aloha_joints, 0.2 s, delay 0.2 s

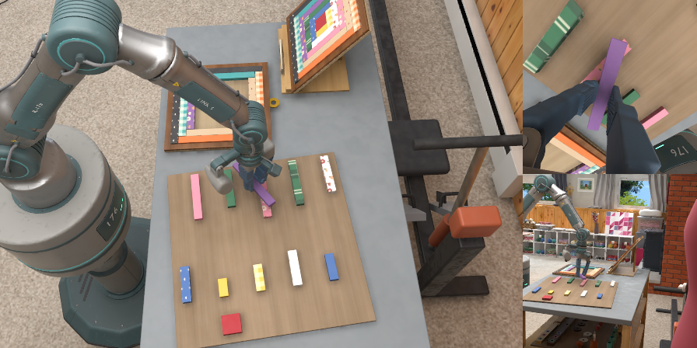R joints -13 35 110 -5 38 -122, 524 99 63, -4 -6 -100, -66 -74 7, 20. Torso joints 220. Base. Camera 693 -458 1163, -12 47 -88, 98 18 -4
[-0.223, 0.610, 1.920, -0.082, 0.658, -2.125, 0.22, 0.220, 0.000, 0.000, 0.000]

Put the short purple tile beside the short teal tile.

[-0.422, 0.586, 1.970, -0.079, 0.628, -2.212, 0.16, 0.220, 0.000, 0.000, 0.000]
